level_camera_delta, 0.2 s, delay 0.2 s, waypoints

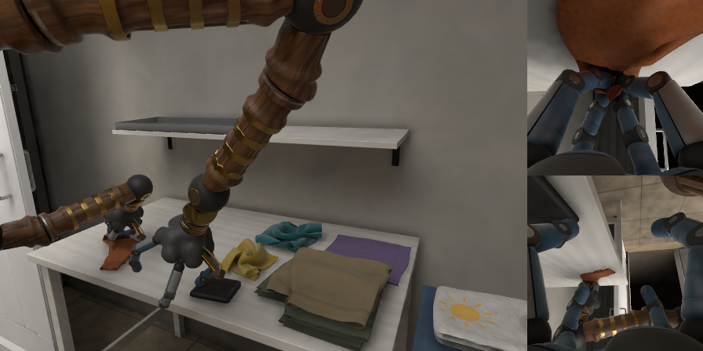R -240 435 764, -45 82 35, -89 -40 -20, 130, tips 0 -75 179, 75 0 179, 0 75 179, -75 0 179. L -559 499 1185, -57 70 44, -4 50 -86, 11, tips 0 16 179, 19 2 179, 5 -14 181, -7 0 182. Base. Camera 545, -1 25 97, 100 3 0

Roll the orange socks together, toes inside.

R500500500500500500501t500500500i500500500m500500500r500500500 L502506499502500502489t500484491i477497487m495528482r530501482 B500500500
